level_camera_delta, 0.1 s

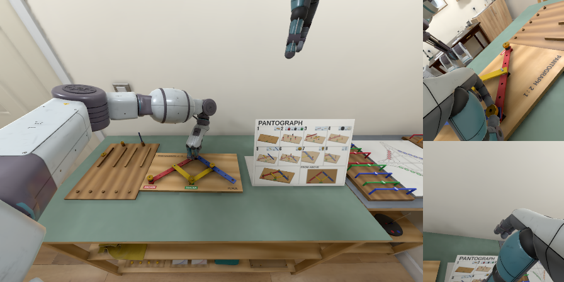R 209 42 433, 0 100 0, 45 0 89, 119, tips 21 -14 152, 30 130 154, 6 130 155. L -81 531 529, 3 100 -1, 33 0 94, 9, tips 26 -37 133, 27 -76 134, 9 -56 78. Base. Camera 570, 0 63 77, 100 0 0

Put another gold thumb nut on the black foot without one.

R500500500500500500500t500500500i500500500m500500500 L499501499501544503491t500495499i501505498m500500501 B500500500
